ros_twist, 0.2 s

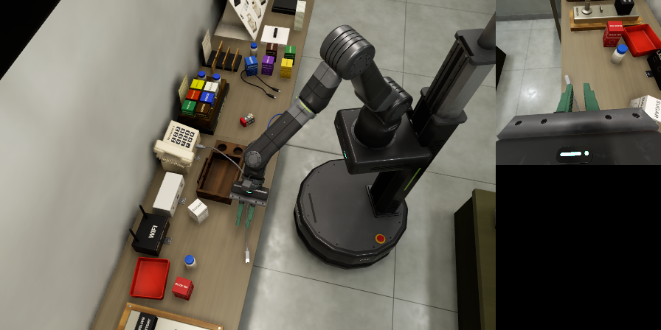R 585 337 111, 29 66 -70, 94 -35 6, 19. Base. Camera 627 832 1253, -6 -52 -85, -99 11 0

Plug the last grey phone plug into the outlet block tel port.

twist: {linear: {x: -0.034, y: 0.056, z: -0.050}, angular: {x: -0.48, y: 0.22, z: 0.51}}
gripper: {position: 0.019}
cmd_vel: {linear: {x: 0.000, y: 0.000}, angular: {z: 0.00}}
